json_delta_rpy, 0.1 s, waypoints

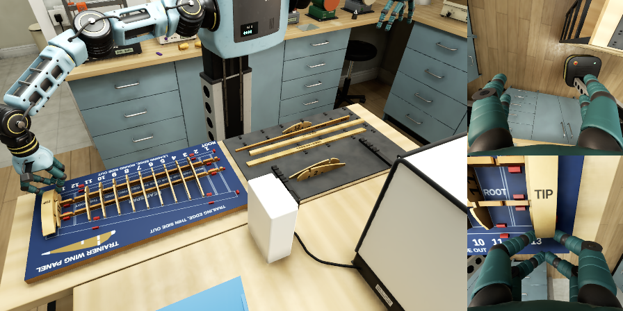R 203 -766 908, -4 0 -100, -20 -98 1, 19, tips 18 -18 129, 19 17 130, -19 5 125, -19 -5 126. L 303 505 1111, 0 0 -100, 0 -100 0, 112, tips 19 66 131, 19 -66 131, -19 -66 131, -19 66 131. Base. Camera 946 -637 1482, -64 40 -66, 55 83 -3

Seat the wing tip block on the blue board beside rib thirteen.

{"right": {"position": {"x": 0.3, "y": 0.0, "z": -11.2}, "rotation": {"roll": 0.2, "pitch": 0.4, "yaw": 0.5}, "grip": 0.04, "thumb": {"thumb_x": 0.1, "thumb_y": 27.1, "thumb_z": -13.1}, "index": {"index_x": 0.0, "index_y": -41.8, "index_z": -29.0}, "middle": {"middle_x": 0.0, "middle_y": -25.8, "middle_z": -19.7}, "ring": {"ring_x": 0.0, "ring_y": 26.6, "ring_z": -19.3}}, "left": {"position": {"x": 0.4, "y": 0.7, "z": -0.4}}, "base": {"forward": 0.1, "left": 0.7, "turn_left": 0.0}}
